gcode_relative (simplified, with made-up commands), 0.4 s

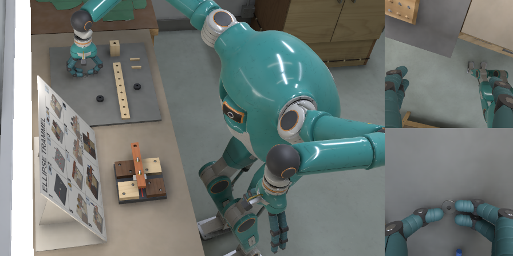R 492 -445 8, 0 0 -100, 96 -28 0, 15, tips 0 -16 129, 12 16 130, -12 15 130. L 353 463 238, 0 0 -100, 0 -100 0, 126, tips 0 75 145, 12 -74 147, -12 -74 147. Base. Camera 929 986 1339, -37 -57 -73, -89 46 9

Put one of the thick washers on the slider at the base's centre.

T1 G91 G1 X0.0 Y0.0 Z0.0 A0.0 B0.0 C0.0 S16.0
T1 M100 (thumb) 0.0 -4.1 0.0
T1 M100 (index) 0.0 3.8 0.2
T1 M100 (middle) 0.0 -4.3 0.0
